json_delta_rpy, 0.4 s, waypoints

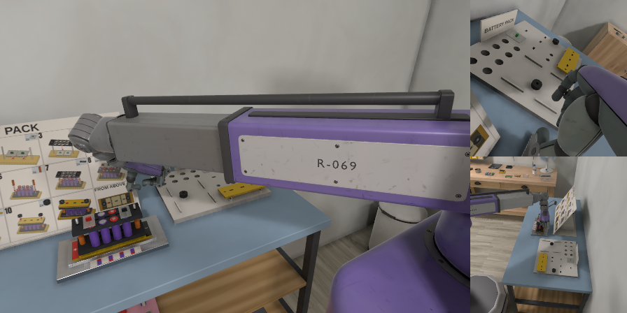R 675 283 918, 19 0 -98, 2 -100 1, 23, tips 16 19 106, 16 78 106, 7 36 87, -9 32 79, -18 32 70. Base. Camera -9 409 1317, 79 -45 -42, -50 -87 0

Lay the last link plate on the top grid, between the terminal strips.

{"arm": {"position": {"x": 99.6, "y": -131.0, "z": -19.0}, "rotation": {"roll": 0.1, "pitch": -1.8, "yaw": -1.4}, "thumb": {"thumb_x": 0.0, "thumb_y": -0.2, "thumb_z": -0.1}, "index": {"index_x": 0.0, "index_y": 0.1, "index_z": 0.0}, "middle": {"middle_x": 0.0, "middle_y": 0.1, "middle_z": -0.4}, "ring": {"ring_x": 0.0, "ring_y": -0.1, "ring_z": -0.5}, "little": {"little_x": 0.5, "little_y": -0.3, "little_z": 0.2}}, "base": {"forward": 0.1, "left": -0.1, "turn_left": 0.0}}
